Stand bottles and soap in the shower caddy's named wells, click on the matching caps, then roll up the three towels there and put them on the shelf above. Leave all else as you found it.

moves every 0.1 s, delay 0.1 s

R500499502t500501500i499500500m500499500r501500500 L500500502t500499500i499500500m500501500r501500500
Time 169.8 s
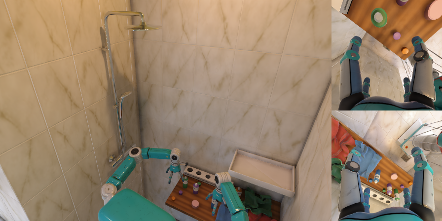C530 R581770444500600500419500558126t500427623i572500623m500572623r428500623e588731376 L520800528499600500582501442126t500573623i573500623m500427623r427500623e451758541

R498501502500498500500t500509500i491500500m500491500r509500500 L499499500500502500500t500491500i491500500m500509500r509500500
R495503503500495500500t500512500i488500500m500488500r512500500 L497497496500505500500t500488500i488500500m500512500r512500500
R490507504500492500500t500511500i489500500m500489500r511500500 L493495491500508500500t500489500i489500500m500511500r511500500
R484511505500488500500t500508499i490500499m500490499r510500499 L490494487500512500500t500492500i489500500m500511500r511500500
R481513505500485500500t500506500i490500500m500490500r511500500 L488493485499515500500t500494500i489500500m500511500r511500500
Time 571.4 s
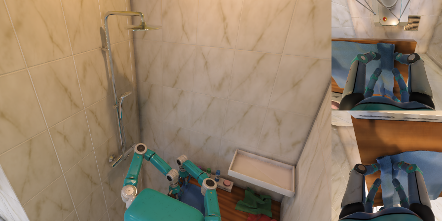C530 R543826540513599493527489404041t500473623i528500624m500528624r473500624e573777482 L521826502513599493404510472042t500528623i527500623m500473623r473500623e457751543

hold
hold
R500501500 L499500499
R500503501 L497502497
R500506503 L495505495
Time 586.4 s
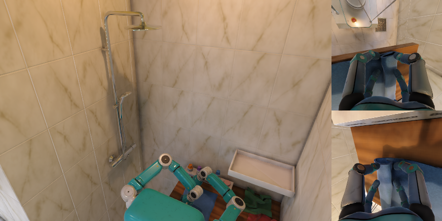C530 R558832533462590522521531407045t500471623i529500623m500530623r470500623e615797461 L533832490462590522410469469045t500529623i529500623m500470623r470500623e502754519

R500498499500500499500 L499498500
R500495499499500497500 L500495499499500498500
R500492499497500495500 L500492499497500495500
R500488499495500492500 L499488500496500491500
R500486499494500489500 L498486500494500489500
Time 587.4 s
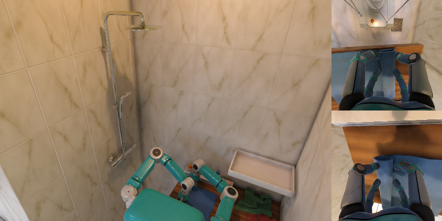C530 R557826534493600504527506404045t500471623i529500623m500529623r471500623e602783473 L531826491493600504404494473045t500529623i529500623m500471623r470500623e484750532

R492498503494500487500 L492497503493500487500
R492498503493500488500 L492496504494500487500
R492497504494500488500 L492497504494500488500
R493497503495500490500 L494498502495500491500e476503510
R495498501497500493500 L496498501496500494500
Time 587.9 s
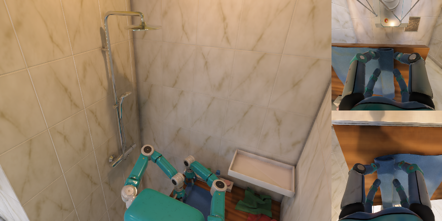C530 R554825536512599493527490404045t500471623i529500623m500529623r471500623e586777479 L528825493512599494404510472045t500529623i529500623m500471623r470500623e468752541

L498498500498500497500
R500498500500500499500
hold
R499499499
hold
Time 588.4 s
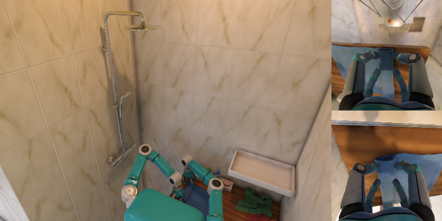C530 R553825536515599492526488404045t500471623i529500623m500529623r471500623e584776480 L527825493515599492405512472045t500529623i529500623m500471623r470500623e466753542

hold
R500499499
R500500499
hold
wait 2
R498501500 L499502500
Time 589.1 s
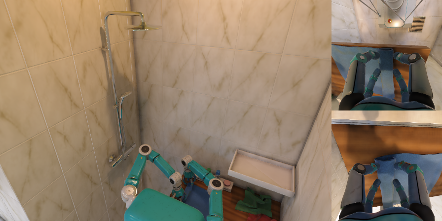C530 R553825536515599492526488404045t500471623i529500623m500529623r471500623e584776480 L527825493515599492405512472045t500529623i529500623m500471623r470500623e466753542

R497504501499500499500 L499505500500500499500
R495509503 L498509500
R494511503500500499500 L497512501499500499500
R495513502 L498514500
R497513501 L499514499
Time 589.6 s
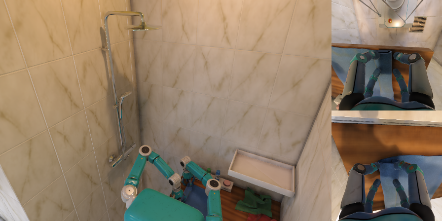C530 R551832538516598491526487404045t500471623i529500623m500529623r471500623e580779481 L527832493516598491405513472045t500529623i529500623m500471623r470500623e466757543

R499511500 L500511499
R499507499 L500507499
R499503499
hold
hold
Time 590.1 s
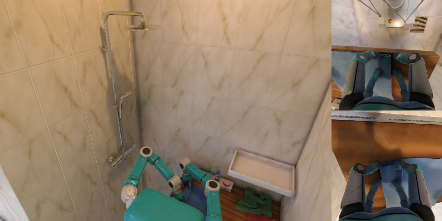C530 R551834538517598491526487404045t500471623i529500623m500530623r471500623e580781481 L527834493516598491405513472045t500529623i529500623m500471623r470500623e467759543

Lm500503501r503500501
Ri501500500m500499500
hold
Lm500503501r503500501
Lr503500501
hold
Lm500503501r503500501
Lr503500501
hold
Lr503500501
Lm500503500r503500500
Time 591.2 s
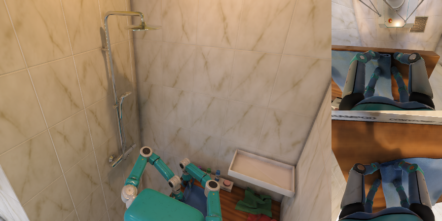C530 R551834538517598491526487404045t500471623i529500623m500529623r471500623e580781481 L527834493516598491405513472042t500529623i529500623m500473626r478500626e466759543

L499500500500500500500r503500500
Rm500497501r503500501 Lr504500500
Lm500503500r504500500
Lm500504500r504500499
R500500499500500500500m500497501r503500501 Lr505500499
Rr503500501 Lm500504500r505500499
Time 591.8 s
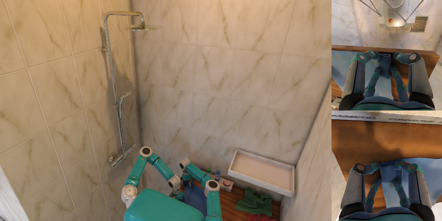C530 R551834538517598491526487404044t500471623i529500623m500528625r474500625e580781481 L527834493517598491405514472042t500529623i529500623m500474627r484500626e466759543

Lm500505499r505500499
Rm500497501r503500501 Lr505500498
Rr503500501 Lm500506499r506500498
Lm500505499
Rr503500501 Lm500505499r505500498
Rr504500500 Lm500506499r505500498
Rm500497501 Lr505500498
Rr505500499
Rr505500499
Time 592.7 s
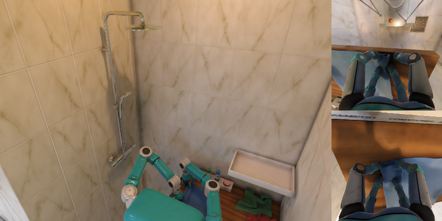C530 R551834538517598491526487404043t500471623i529500623m500527627r480500626e579781481 L527834493517598491405514472040t500529623i529500623m500475627r493500623e466759543

Rm500496500r505500499 Lm500506499
Rm500495500r505500499
Rr505500499
Rm500494499r505500498 Lm500507498
R499501500m500494499r506500498 L499500499
Rr506500498
R500500500m500494499 L499499499
Rr505500498
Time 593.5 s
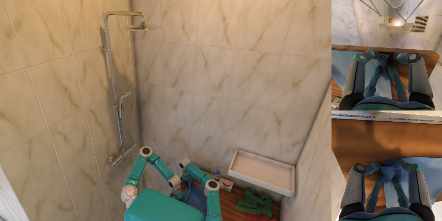C530 R551834537517598491526486404041t500471623i529500623m500526628r490500624e579780481 L527834493517598491405514472040t500529623i529500623m500476627r493500623e466759543

R499500500m500493498
R499500500 L500499500
Rr503500499
Rm500494499
R500499500 L499499499m500506499
hold
R500500500
R500500500m500490498 Lm500510497
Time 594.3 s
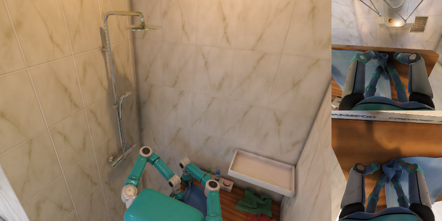C530 R551834537517598491526487404039t500471623i529500623m500524628r493500623e579780481 L527834494517598491405514472037t500529623i529500623m500478627r493500623e466759543

hold
R500499500m500490497 L499498499m500510497
R500498500501500501500m500489497 L500498499501500501500m500510497
R500498500 L500498499m500510497
R500498499501500501500m500490497 L500498499500500501500m500510497
Rm500490497 L499497499500500501500m500510497
R500498500m500490497 Lm500510497
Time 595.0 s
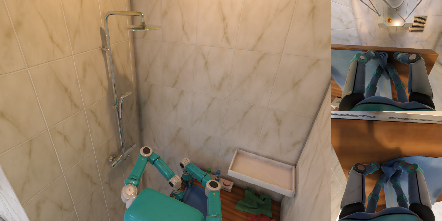C530 R551833537516598492527488404034t500471623i529500623m500518627r493500623e581780481 L527833494515598491405512472035t500529623i529500623m500481627r493500623e467758543

Rm500490497 Lm500510496
Rm500490496 Lm500511496
hold
hold
Le499506502
Le498514504
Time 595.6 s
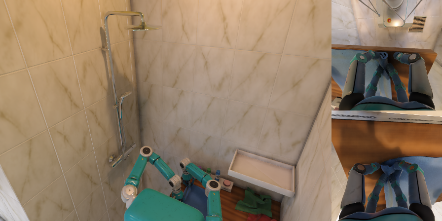C530 R551833537516598492526488404030t500471623i529500623m500514626r493500623e581780481 L527833494515599492405512472034t500529623i529500623m500482627r493500623e467759543

Le499520504
R498499500500500501500 L498499500
R496499501501500501500 L496499501500500501500
R493498503501500502500 L493499502501500502500
R490498505502500503500 L491499504502500502500
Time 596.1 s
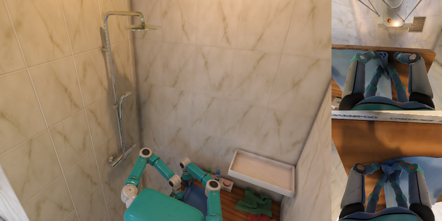C530 R550833538514599492527489404030t500471623i529500623m500514626r493500623e580780481 L526833494514599492405511472034t500529623i529500623m500482627r493500623e465763545

R488498505502500503500 L489498505502500503500
R488498505502500503500 L489498505501500503500
R492494504502500504500 L492496503502500504500
R497489501503500505500 L495494501503500505500
R504487497504500507500e523503496 L500491499504500506500
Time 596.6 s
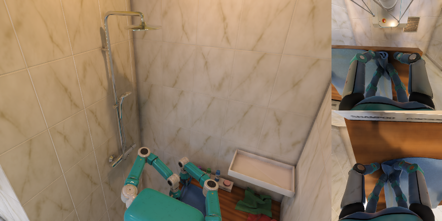C530 R545831541508600496527494404030t500471623i529500623m500514626r493500623e579779481 L521832497508600496404507473034t500529623i529500623m500482627r493500623e464761544

R508489495504500508500 L505491497504500507500
R511492494505500509500 L508492494504500509500
R511493493505500509500 L510494493505500510500
R512495492505500510500 L510496492506500510500
R512496493505500510500 L510497493505500509500m500510496
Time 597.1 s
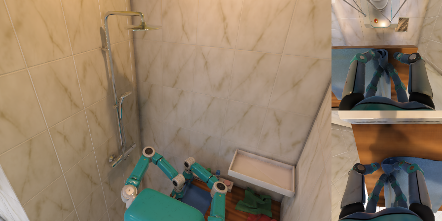C530 R549827538493600505527507404029t500471623i529500623m500514626r493500623e595783476 L524829495493600504404494473033t500529623i529500623m500482627r493500623e477757538

R513497493505500510500 L511498493505500509500
R512498493505500510500 L511499493506500510500
R512500492505500510500 L511500493506500510500
R512502493505500509500 L511501493505500509500
R512503493505500509500 L510503493505500509500
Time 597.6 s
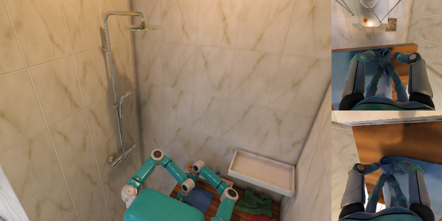C530 R555827535475596515524521405029t500471623i529500623m500514625r493500623e610790467 L530828492475596514406480471033t500529623i529500623m500483626r493500623e492756529

R511503493505500509500 L509503493505500509500
R511504493504500508500 L510503493505500508500
R510506494503500507500 L509505494504500507500
R508506496503500505500 L507505495503500505500
R506504497502500503500 L505503496502500504500
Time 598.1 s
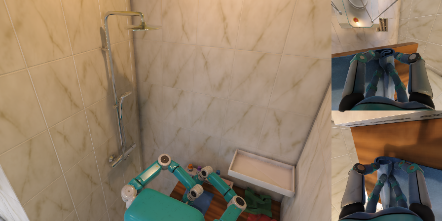C530 R561831531461590522521531407029t500471623i529500623m500514625r493500623e618797459 L535831489461590522410469469033t500529623i529500623m500483626r493500623e503759520

R503501498501500502500 L503501497
hold
hold
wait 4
R500498500
hold
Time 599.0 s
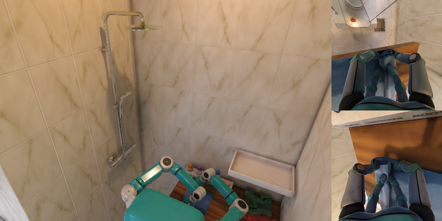C530 R562832531459588523520533408029t500471623i529500623m500514625r492500623e619798458 L536832488459588523411467469033t500529623i529500623m500483626r493500623e504760518

hold
R500498499t500504499i495500500m500497497r497500499 L500498499t500496500i495500500m500505497r497500500
R501497499t500500499i499500500m500518497r474500499 Lt500501500i501500500m500486495r474500499
R501497499t500499500m500521496r470500498 L501497499t500501500i501500500m500484494r470500498
Ri502500500r476500498 Lm500483495r471500497
R500498498m500507500r493500500 L500498499m500494500r491500500
Rm500500501r502500501 Lm500500502r502500502
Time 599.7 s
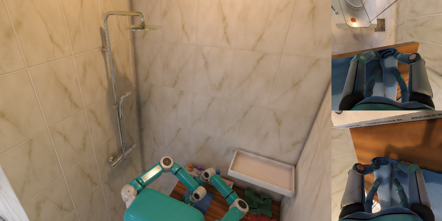C530 R563831531459588523520533408047t500471623i529500623m500532622r467500622e619798457 L536831488459588523411467469047t500529623i529500623m500468621r465500621e505760518

Rm500497501 Lt500495499i492500498m500505501r506500501
Lt500488496i483500494m500514497r515500497
Rt500502499i498500499m500499500r501500500 Lt500501500i501500500m500501501r503500500
Rt500501500i500500499m500499501r501500501 Lt500497499i496500499m500505499r506500499
Rt500499500i501500500r501500500 Lt500495499i493500498m500508498r508500498
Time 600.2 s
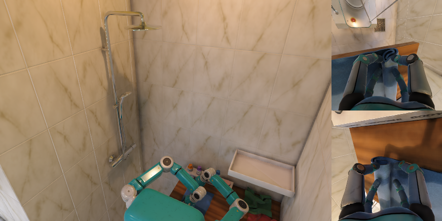C530 R563831531459588523520533408045t500471623i528500623m500530623r470500623e619798457 L536831488459588523411467469036t500524622i521500621m500475622r474500622e505760518

Rt500499500m500499500r501500500 Lt500494499i492500498m500507498r507500498
Ri501500501 Lt500498500i497500500m500502500r502500500
Lt500500501
Lt500501501i502500502m500497502r497500502
Lt500501501i503500501
R499495499499500498500 L500495499500500498500i502500501m500498501r498500501
R499491499498500496500 L500491499498500496500i502500501m500498501r498500501
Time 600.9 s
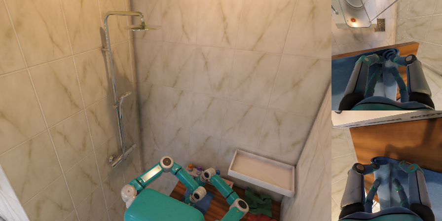C530 R563831531459588523520533408044t500471623i530500623m500529623r471500623e619797458 L536831488459588523411467469028t500520622i518500621m500478622r477500622e504759518

R498487501496500492500 L498487500496500493500
R496485502495500489500 L495485501494500489500t500505501i506500501m500497501
R493487503494500487500 L494487502493500487500t500509501i510500501m500494501r495500501
R492491503493500486500 L493491502493500487500
R491494504492500486500 L493494502493500487500m500496500
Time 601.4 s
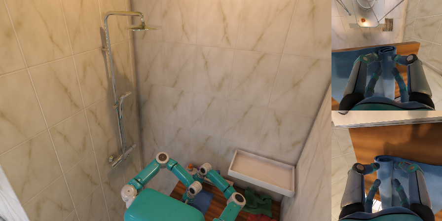C530 R561825532476596514525520405044t500471623i530500623m500529623r471500623e612787466 L535825489476596514406480471039t500526623i525500623m500474623r474500623e494755528

R491495504493500487500 L492495504493500487500e470497521
R490497505493500487500 L491496504492500487500
R489499505493500486500 L491498503492500487500
R488500505493500486500 L490500504493500486500
R488501505493500486500 L490501505493500487500
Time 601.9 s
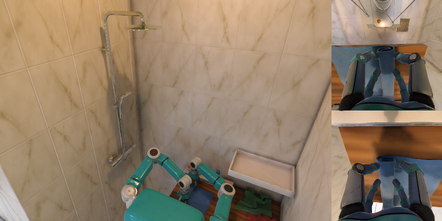C530 R557824534500600500527500404044t500471623i530500623m500529623r471500623e595778476 L532824491500600500404500473045t500529623i529500623m500471623r472500623e477757539

R490501504494500489500 L492501504494500489500
R493501503496500492500 L494500503496500492500
R497500501498500495500 L497499501498500496500
L499499499
hold
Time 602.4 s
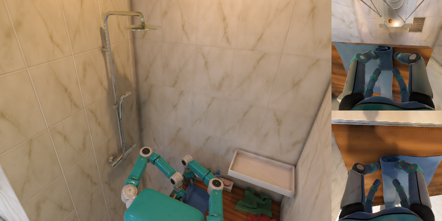C530 R553825536516598491526488404044t500471623i530500623m500529623r471500623e584776480 L529825492515599492405512472045t500529623i529500623m500471623r471500623e467760543

hold
R499502499 L500502500
R500505499 L500505500
R500509499 L499509500
R500512499 L499512499
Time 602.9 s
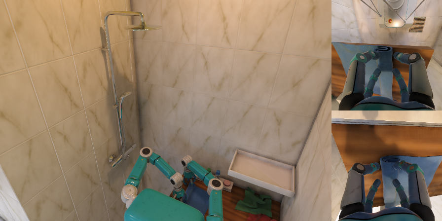C530 R554827536516598491526488404044t500471623i530500623m500529623r471500623e584777480 L529828492515599492405512472045t500529623i529500623m500471623r471500623e468762544

R500514499 L499514499
R500513499 L500514499
R500510499 L500510499
R500507499 L500507499
hold
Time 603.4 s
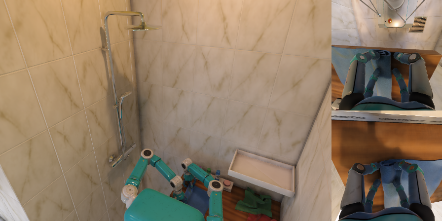C530 R554834536516598492526488404044t500471623i530500623m500529623r471500623e584781480 L529834492515599492405512472044t500529623i529500623m500472623r471500623e469766544

Li501500500
Rm500501501 Lm500499501
Lm500498501
Lm500505501r506500500
Lr505500501
Lm500505501r505500501
Rm500501500 Lm500505501r505500501
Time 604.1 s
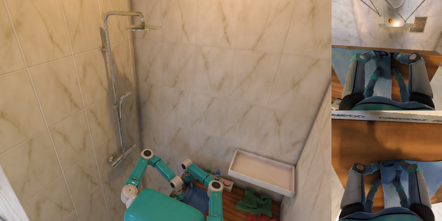C530 R554834536516598492526488404044t500471623i529500623m500529623r471500623e584781480 L529834492515598492405512472042t500529623i529500623m500474624r476500624e469766544

L499501499m500505501r505500501
Rm500502500 Lm500505501r505500501
Lm500505501r505500501
Lr506500500
Lm500506500r507500499
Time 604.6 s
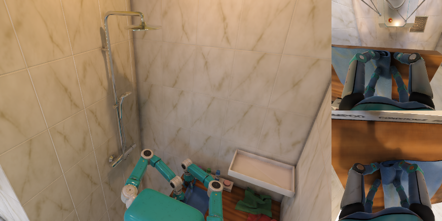C530 R554834536516598492526488404045t500471623i529500623m500529623r471500623e584781480 L529834492516598492405513472040t500529623i529500623m500476626r481500626e468766544

Lm500507500r509500498
Rm500501501 Lm500507499r509500497
Lm500508499r509500497
Lm500509498r508500497
hold
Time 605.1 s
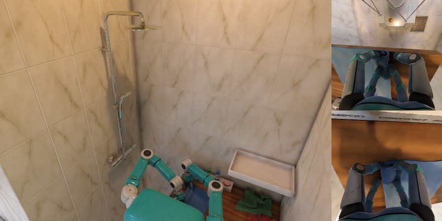C530 R554834536516598492526488404045t500471623i529500623m500529623r471500623e584781480 L529834492516598492405513472039t500529623i529500623m500477627r490500624e468766544

Lm500509498
R500500500m500494501r506500501 Lm500509498
Rm500495501r505500501
Rm500495501r505500501 Lm500510497
Rm500495501r505500501
Rm500495501r505500501
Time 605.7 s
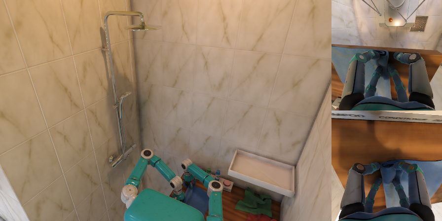C530 R554834536516598491526487404044t500471623i529500623m500528625r476500624e584781480 L529834492516598492405513472038t500529623i529500623m500478627r490500624e468766544

Rm500495501r505500501
Rm500495501r505500501
Rm500494500r506500500
Rm500493499r507500499
Rm500492499r508500498
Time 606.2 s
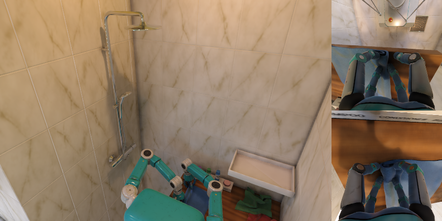C530 R554834536516598491526487404042t500471623i529500623m500527627r481500626e584781480 L529834492516598492405513472038t500529623i529500623m500478627r490500624e468766544

Rm500492499r509500498
Rm500491499r509500498
Rm500491498r509500497
Rm500490498r509500497
Rr508500497 L498502499
R500501500i500500499
Rm500490497
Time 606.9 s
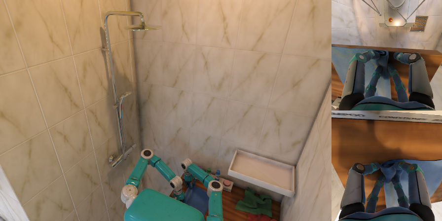C530 R554834535516598491526487404041t500471623i529500623m500525628r489500625e584781480 L529834492516598492405513472038t500529623i529500623m500478627r490500624e468766544

R501500500m500489497 L498501499
hold
L498501499
R500500501
L498500499
R500500500
hold
Rm500490497 L499501499
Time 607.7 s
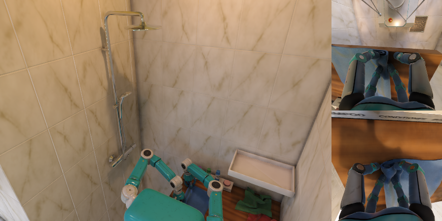C530 R554833535516598491526487404039t500471623i530500622m500524627r490500624e584781480 L529833492516598492405513472037t500529623i530500623m500479627r490500624e468766544

Lm500509497
hold
L498501499e500508501
Le498516503
Le498520503
R499500502501500501500 L497500500
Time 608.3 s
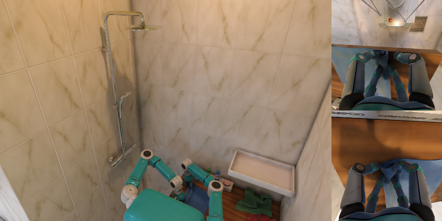C530 R554833535516598491526487404039t500471623i530500622m500523627r490500624e584780480 L529833493515598492405513472037t500529623i530500623m500479627r491500624e468771545

R497499502 L495500501m500509498
R493498504501500501500 L492499502501500502500
R489498506502500502500m500490497 L489499504501500503500
R488497506502500503500 L487498505501500503500m500510497
R488496506502500503500 L487498505501500503500m500511496
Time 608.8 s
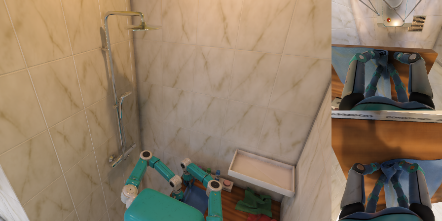C530 R550833537513599493527489404038t500471623i530500622m500522627r491500624e581780480 L526833494513599493405511472036t500529623i530500623m500479627r491500624e465770546

R489495507502500503500m500490497 L488497504501500503500
R490495506502500503500 L488496504501500503500
R494492503503500504500m500490497 L492494503502501504500
R500488500504500505500 L497490500503500506500m500510497
R507488496504500507500m500490497 L504489496504500507500
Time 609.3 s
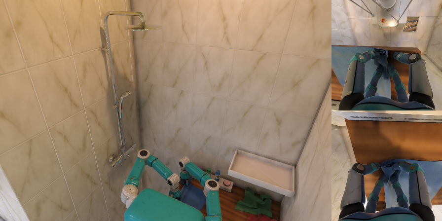C530 R545830540507600496527495404033t500471623i529500622m500518626r491500624e581779481 L521831497508600496404506473035t500529623i530500623m500481627r491500624e464767546

R510490494504500508500m500490497 L508491494504500508500m500510496
R512493493505500509500 L510493493505500509500m500511496
R512494493505500509500m500490496 L511495493505500509500
R513495492505500509500m500490496e530513488 L511497492505500509500
R513496493505500510500m500490496e529513487 L511498492505500509500m500511496
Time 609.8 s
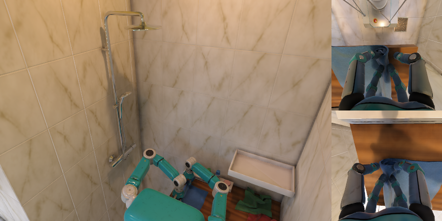C530 R550827537492600505527507404031t500471623i529500622m500515626r491500624e597782475 L525828495492600504404494473033t500529623i530500623m500482627r491500624e479762539

R514498493505500510500e529512485 L511498492505500510500
R514498492505500510500e528513483 L512499492505500510500
R513500493505500510500 L511501492506500509500m500511496
R513501493505500509500 L511502492506500509500
R513502493505500509500 L511502493505500509500
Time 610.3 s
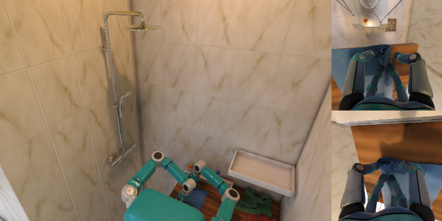C530 R557827534474596514525521405030t500471623i529500622m500515626r491500624e611789467 L531828491475596515406480471032t500529623i530500623m500484627r490500624e494761529

R513503493505500509500 L511503493504500509500m500511495
R512505494504500508500 L511504493504500508500
R511505494504500506500 L510505493504500506500m500510496
R509504495503500505500 L508505494503500505500m500510496
R507504496502500504500 L505504495502500504500e511499487
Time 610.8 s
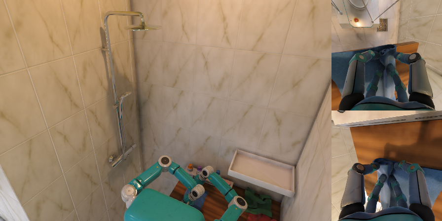C530 R563830531462590522521532408030t500471623i529500622m500514626r491500624e619796458 L537830488461590522410469469031t500529623i530500623m500485626r490500624e504764520

R504502498 L503502497
hold
hold
hold
R501498499t500505501i495500501m500496497r499500499 L500498498t500495500i494500500m500504497r500500499
